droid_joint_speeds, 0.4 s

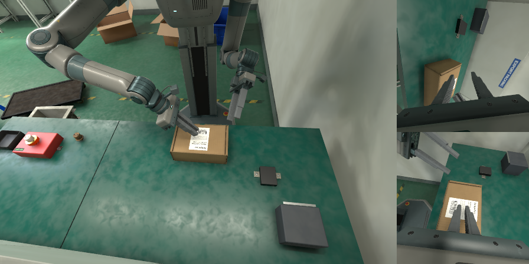R joints 78 33 -101 103 86 -42 -17, 580 4 932, 5 57 -82, 100 -9 0, 12. L joints -12 -7 5 137 21 -64 92, 531 163 955, 87 -28 -41, 49 33 80, 52. Torso joints 808. Base. Camera 1003 78 1521, -58 -8 -81, -2 100 -8

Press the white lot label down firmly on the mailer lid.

[-0.12, -0.06, -0.02, -0.12, -0.07, 0.07, -0.05, 0.91, 0.19, 0.01, 0.29, -0.01, 0.05, -0.26, 0.52, 0.53, 0.000, 0.000, 0.000, 0.000]
